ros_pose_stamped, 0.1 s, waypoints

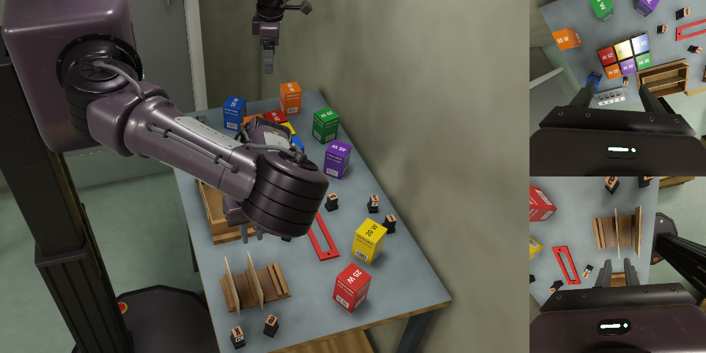R 303 -186 985, 0 1 -100, -100 -1 0, 22. L 477 252 1133, 0 -1 -100, -35 -94 1, 80. Base. Camera 120 -866 1867, 21 68 -71, 96 -29 1
right_pose: {position: {x: 0.3031, y: -0.1861, z: 0.9847}, orientation: {x: -0.710, y: 0.704, z: 0.001, w: 0.004}}
right_gripper: {position: 0.0218}
left_pose: {position: {x: 0.4768, y: 0.2517, z: 1.1327}, orientation: {x: 0.984, y: -0.176, z: 0.002, w: 0.004}}
left_gripper: {position: 0.0800}
base: {forward: 0.0000, left: 0.0000, turn_left: 0.000}

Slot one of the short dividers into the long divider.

right_pose: {position: {x: 0.3027, y: -0.2144, z: 0.9842}, orientation: {x: -0.710, y: 0.704, z: 0.001, w: 0.002}}
left_pose: {position: {x: 0.4769, y: 0.2522, z: 1.1324}, orientation: {x: 0.984, y: -0.176, z: 0.001, w: 0.004}}
base: {forward: -0.0005, left: 0.0005, turn_left: 0.000}
